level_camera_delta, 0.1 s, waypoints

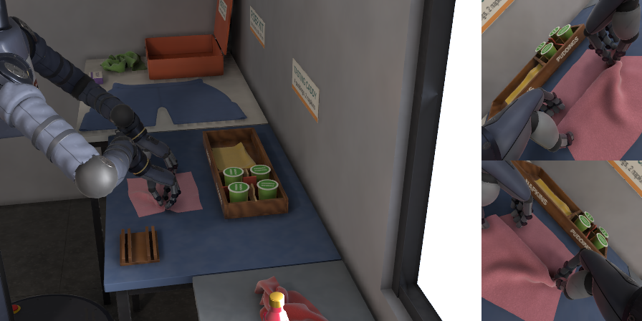R -237 938 1639, 0 100 0, 92 0 40, 0, tips 14 43 123, 22 54 127, 4 62 123, -13 52 121, -28 55 109. L -269 945 1814, 0 100 0, -99 0 11, 48, tips 15 -16 124, 21 -79 125, 4 -79 125, -13 -78 122, -27 -80 109. Base. Camera 960, 0 44 90, 100 1 0

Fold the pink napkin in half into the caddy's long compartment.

R499502499500499499500t503517493i498484494m500499500r500500500l500501500 L501500499501500501501t500500500i500499500m500500500r500500500l500500500 B500500500
